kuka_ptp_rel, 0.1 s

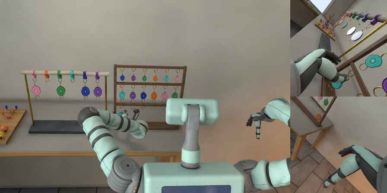R joints 80 147 -38 132 143 -68 43, 386 -358 1024, 0 0 -100, 100 0 0, 81, tips 13 -10 103, 18 89 104, 3 90 105. L joints 120 60 -110 112 68 -126 -93, 677 246 939, 100 0 0, 0 -98 21, 44, tips 13 -11 105, 18 -67 105, 3 -68 106. Torso joints 96. Base. Camera -585 250 1707, 88 -10 -47, -8 -100 6

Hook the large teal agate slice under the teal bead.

L: PTP_REL {A1 -0.25, A2 -1.44, A3 0.35, A4 -1.42, A5 0.35, A6 -0.06, A7 -0.04}
L: GRIP(44.1)
